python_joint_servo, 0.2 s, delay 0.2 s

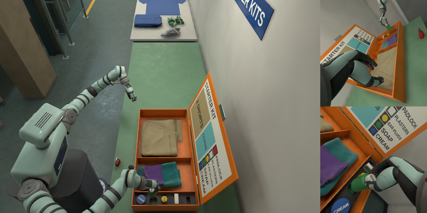R joints 111 64 -87 95 95 -74 81, 640 -168 178, 1 1 -100, 100 3 1, 18, tips 13 23 105, 17 54 105, 3 55 105. L joints 31 76 23 92 143 -107 0, 490 419 242, 16 -20 -97, -62 74 -26, 32, tips 13 -17 104, 18 -62 105, 3 -62 105. Torso joints 160. Base. Camera 677 -549 1238, 1 67 -74, 100 0 0
right.servo_j([1.937, 1.111, -1.512, 1.650, 1.656, -1.297, 1.420])
right.gripper.move(0.018)
right.move_thumb(0.013, 0.023, 0.105)
right.move_index(0.017, 0.054, 0.105)
right.move_middle(0.003, 0.055, 0.105)
left.servo_j([0.547, 1.329, 0.404, 1.604, 2.494, -1.861, 0.008])
left.gripper.move(0.032)
left.move_thumb(0.013, -0.017, 0.104)
left.move_index(0.018, -0.062, 0.105)
left.move_middle(0.003, -0.062, 0.105)
torso.move(0.160)
base.move(0.000, 0.000, 0.000)

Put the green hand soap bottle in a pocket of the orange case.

right.servo_j([1.846, 1.107, -1.529, 1.653, 1.531, -1.223, 1.453])
right.gripper.move(0.004)
right.move_thumb(0.015, 0.041, 0.099)
right.move_index(0.017, 0.043, 0.101)
right.move_middle(0.004, 0.050, 0.103)
left.servo_j([0.546, 1.329, 0.405, 1.605, 2.494, -1.861, 0.008])
